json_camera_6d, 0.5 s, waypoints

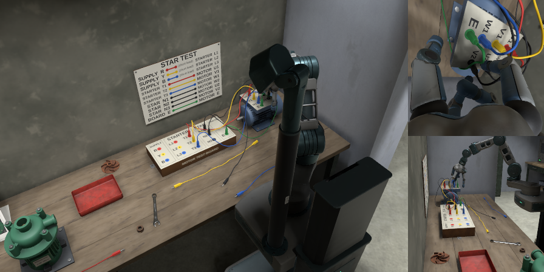R 334 -229 1786, -2 39 92, -12 -92 38, 53, tips 0 -96 156, 28 0 157, 0 -24 98, -23 0 158. Base. Camera 2006, -7 -74 -67
{"arm": {"position": [0.334, -0.229, 1.786], "rotation": [-0.992, 0.106, -0.069, -0.124, -0.916, 0.381], "gripper": 0.053, "thumb": [0.000, -0.096, 0.156], "index": [0.028, 0.000, 0.157], "middle": [0.000, -0.024, 0.098], "ring": [-0.023, 0.000, 0.158]}, "base": [0.000, 0.000, 0.000]}

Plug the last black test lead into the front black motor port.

{"arm": {"position": [0.334, -0.230, 1.785], "rotation": [-0.992, 0.124, -0.038, -0.129, -0.913, 0.386], "gripper": 0.053, "thumb": [0.000, -0.096, 0.156], "index": [0.025, 0.000, 0.158], "middle": [0.000, -0.024, 0.098], "ring": [-0.017, 0.000, 0.156]}, "base": [0.000, 0.000, 0.000]}
